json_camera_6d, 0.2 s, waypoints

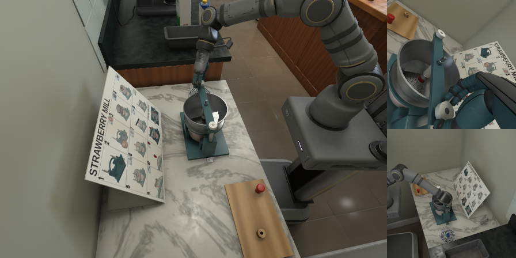R 27 -180 724, -3 60 80, -42 72 -55, 32, tips 13 17 104, 20 62 105, 6 61 105. Base. Camera 666, 3 -60 -80
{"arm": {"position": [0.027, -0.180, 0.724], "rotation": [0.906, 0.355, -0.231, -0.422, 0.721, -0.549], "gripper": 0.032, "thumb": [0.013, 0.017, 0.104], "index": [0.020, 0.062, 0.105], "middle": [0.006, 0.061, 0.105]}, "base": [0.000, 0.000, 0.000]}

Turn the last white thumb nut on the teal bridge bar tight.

{"arm": {"position": [0.029, -0.180, 0.726], "rotation": [0.996, 0.082, -0.036, -0.087, 0.798, -0.597], "gripper": 0.025, "thumb": [0.013, 0.018, 0.104], "index": [0.020, 0.057, 0.105], "middle": [0.006, 0.056, 0.105]}, "base": [0.000, 0.000, 0.000]}
